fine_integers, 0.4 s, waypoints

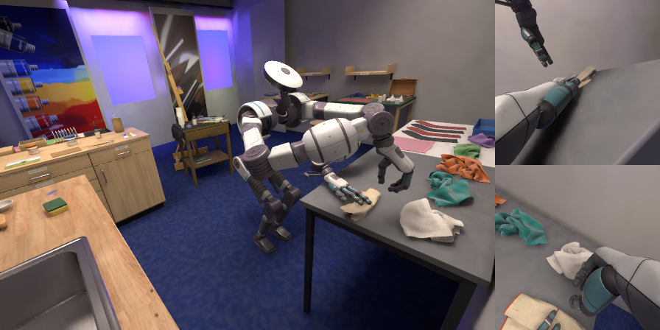R 851 -188 946, -27 11 -96, 96 7 -26, 20, tips 22 38 153, 30 78 155, 6 78 154. L 679 -164 745, 42 -9 -90, -88 19 -43, 36, tips 73 -128 92, 38 -178 119, 6 -191 124. Base. Camera 1107 -1068 1407, -72 57 -41, 65 76 -8
85076,-18819,94574,-19742,-20796,1572,2008,2156,3772,15336,2975,7806,15494,561,7835,15425,67928,-16414,74457,-17740,21953,-4925,3579,7290,-12788,9188,3804,-17759,11858,602,-19054,12444,0,0,0

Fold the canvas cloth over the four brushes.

85005,-18836,94526,-19761,-20828,1520,2067,2165,3747,15357,2974,7798,15496,567,7845,15488,67646,-16437,74257,-17760,21971,-4879,3455,7264,-12799,9191,3774,-17666,12025,609,-18933,12588,0,1,0
